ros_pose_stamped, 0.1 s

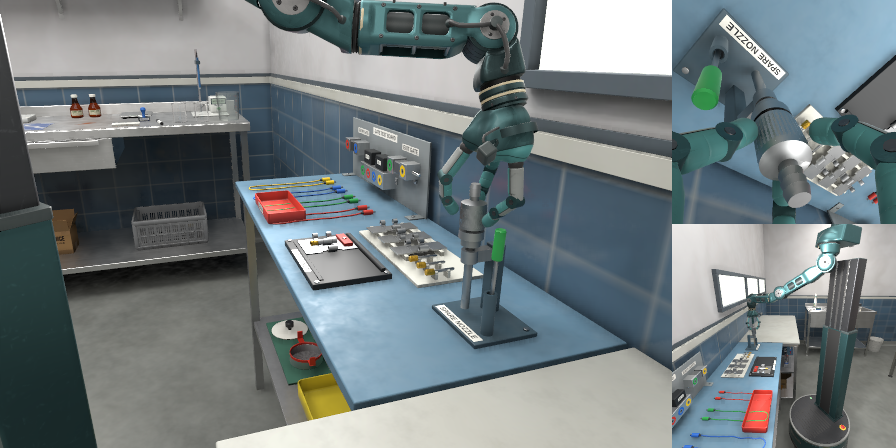R 383 -464 189, 9 27 -96, 29 91 29, 43, tips 0 -31 152, 26 15 152, -25 15 152. Base. Camera -304 -742 406, 74 59 -32, 62 -79 0
pose: {position: {x: 0.3827, y: -0.4643, z: 0.1887}, orientation: {x: 0.153, y: 0.978, z: 0.143, w: 0.022}}
gripper: {position: 0.0434}
thumb: {thumb_x: 0.0000, thumb_y: -0.0307, thumb_z: 0.1517}
index: {index_x: 0.0261, index_y: 0.0151, index_z: 0.1525}
middle: {middle_x: -0.0253, middle_y: 0.0146, middle_z: 0.1522}
base: {forward: 0.0000, left: 0.0000, turn_left: 0.000}

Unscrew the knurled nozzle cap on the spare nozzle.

pose: {position: {x: 0.3828, y: -0.4641, z: 0.1897}, orientation: {x: 0.397, y: 0.906, z: 0.133, w: 0.058}}
gripper: {position: 0.0455}
thumb: {thumb_x: 0.0000, thumb_y: -0.0308, thumb_z: 0.1517}
index: {index_x: 0.0274, index_y: 0.0157, index_z: 0.1524}
middle: {middle_x: -0.0269, middle_y: 0.0154, middle_z: 0.1522}
base: {forward: 0.0002, left: 0.0000, turn_left: 0.000}
